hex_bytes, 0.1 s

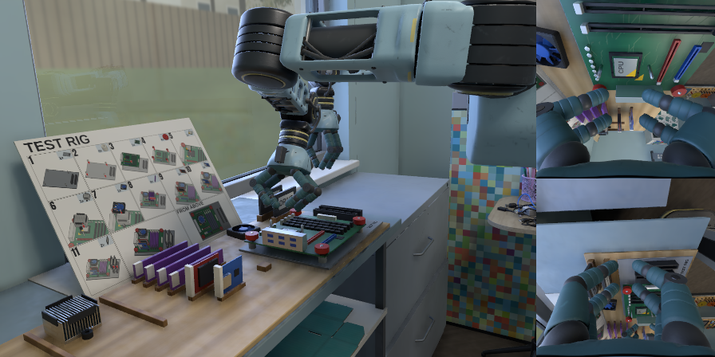R 119 207 1077, -8 99 -11, 81 0 -58, 17, tips 19 -17 131, 19 16 132, -19 17 131, -19 -17 131. L 13 254 829, -22 91 -36, 84 -1 -54, 36, tips 19 26 110, 19 -26 110, -19 -25 110, -19 25 110. Base. Camera 342, -1 22 98, 100 5 0

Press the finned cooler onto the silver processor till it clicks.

800800800800800800D948008008008008008008008008008008008007FD7F47FD800800800AFD800800800800800800800800800800800800800800800
